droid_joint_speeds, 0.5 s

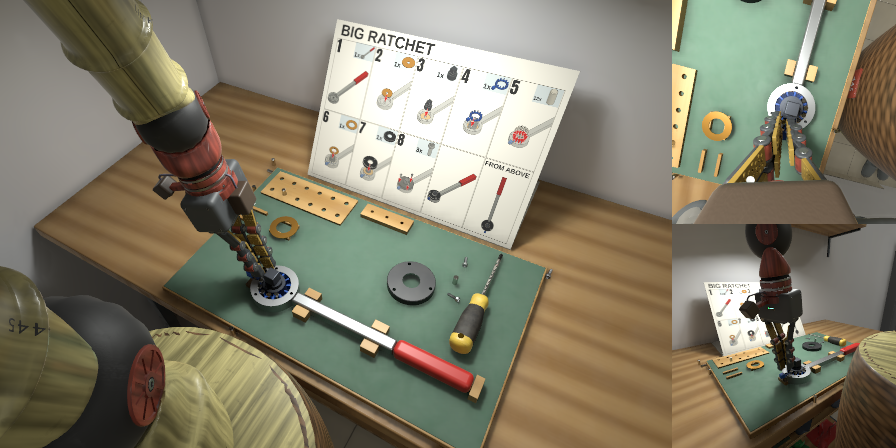R joints -29 -16 57 115 -23 29 125, 329 105 68, 5 -19 -98, -97 -25 0, 6. Torso joints 265. Camera 18 -244 654, 56 35 -75, 47 -88 -6

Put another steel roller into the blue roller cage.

[0.01, 0.02, 0.03, -0.02, -0.02, -0.02, 0.02, 1.00, 0.000]
